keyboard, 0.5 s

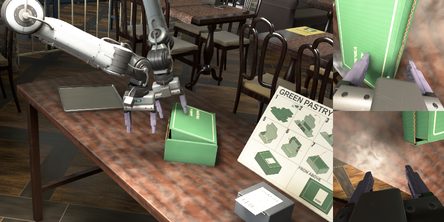R -25 628 1187, 13 99 -1, 99 -13 -8, 70. L 84 651 1380, 34 94 -3, -94 34 7, 80. Base. Camera 1545, 4 43 90, 100 -9 0

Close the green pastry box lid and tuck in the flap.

L> a7 f3 w1 j3
